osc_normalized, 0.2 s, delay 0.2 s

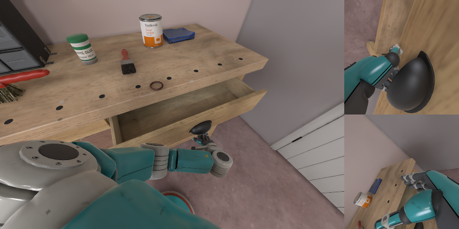R 333 -160 1202, 30 95 7, 91 -26 -31, 63, tips 10 -8 81, 14 69 82, 3 70 83, -8 70 80, -19 69 68. L 380 73 830, 77 61 21, -16 -13 98, 0, tips 36 -58 48, 13 -19 63, 4 -25 70, -7 -24 70, -17 -35 69. Camera 105 39 1247, 52 33 -79, 53 -85 0

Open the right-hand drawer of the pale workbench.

[0.000, 0.001, 0.000, 0.000, 0.000, 0.000, -1.00, 0.000, 0.000, 0.000, 0.000, 0.000, 0.000, 0.000, 0.000, 0.000, 0.000, 0.000, 0.000, 0.000, 0.000, 0.000, -0.035, -0.046, 0.003, 0.000, 0.000, 0.000, 1.00, 0.000, 0.000, 0.000, 0.004, -0.016, 0.027, 0.000, 0.000, 0.000, 0.000, 0.000, 0.000, 0.001, -0.001, 0.018]
